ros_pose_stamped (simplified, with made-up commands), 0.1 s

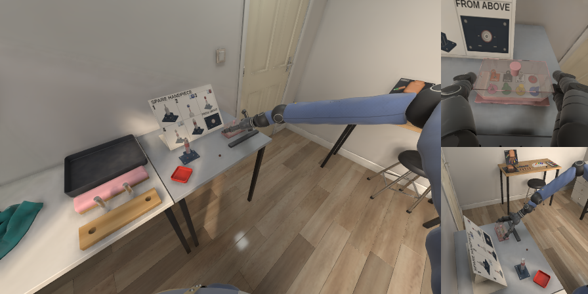R 983 -18 49, 60 56 -58, 69 -73 1, 152, tips 0 -89 176, 15 87 178, -15 87 178. Base. Camera 141 2 598, 75 7 -66, 9 -100 0
pose: {position: {x: 0.9827, y: -0.0181, z: 0.0490}, orientation: {x: -0.825, y: -0.329, z: -0.428, w: 0.167}}
gripper: {position: 0.1523}
thumb: {thumb_x: 0.0000, thumb_y: -0.0890, thumb_z: 0.1764}
index: {index_x: 0.0152, index_y: 0.0868, index_z: 0.1780}
middle: {middle_x: -0.0152, middle_y: 0.0871, middle_z: 0.1781}
base: {forward: 0.0000, left: 0.0000, turn_left: 0.000}

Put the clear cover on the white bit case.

pose: {position: {x: 0.9809, y: -0.0203, z: 0.0643}, orientation: {x: -0.825, y: -0.329, z: -0.428, w: 0.167}}
thumb: {thumb_x: 0.0000, thumb_y: -0.0889, thumb_z: 0.1764}
index: {index_x: 0.0152, index_y: 0.0862, index_z: 0.1780}
middle: {middle_x: -0.0152, middle_y: 0.0865, middle_z: 0.1782}
